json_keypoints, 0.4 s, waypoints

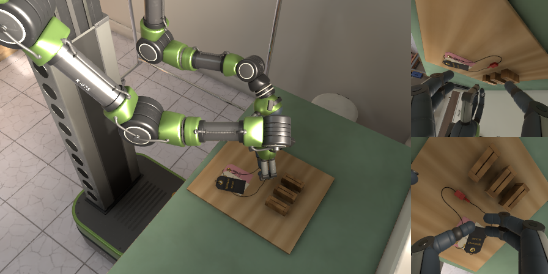R 561 72 894, 13 -9 -99, 71 -68 15, 13, tips 0 -15 130, 12 15 131, -12 14 131. L 510 158 909, 32 -67 -67, 85 51 -11, 90, tips 0 54 146, 12 -53 147, -12 -53 147. Base. Camera 786 -572 1865, -35 52 -78, 82 58 1
{"right": {"points": [545.7, 82.4, 1012.7, 549.6, 83.1, 891.7, 572.9, 60.8, 896.7], "thumb": [0.0, -15.3, 129.6], "index": [11.5, 14.7, 130.9], "middle": [-11.5, 14.1, 130.7]}, "left": {"points": [471.6, 238.8, 989.3, 556.9, 186.1, 903.4, 463.1, 129.9, 915.1], "thumb": [0.0, 54.1, 145.8], "index": [11.5, -53.1, 146.8], "middle": [-11.5, -52.9, 147.1]}, "base": [0.0, 0.0, 0.000]}

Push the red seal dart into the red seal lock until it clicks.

{"right": {"points": [549.9, 99.5, 970.7, 554.4, 100.6, 849.8, 577.1, 79.0, 854.6], "thumb": [0.0, -14.9, 129.6], "index": [11.5, 14.2, 130.9], "middle": [-11.5, 13.6, 130.7]}, "left": {"points": [477.9, 200.0, 953.4, 566.2, 152.5, 867.5, 475.5, 90.9, 879.0], "thumb": [0.0, 53.4, 146.2], "index": [11.5, -52.6, 146.7], "middle": [-11.5, -52.4, 146.9]}, "base": [0.7, 0.5, 0.000]}
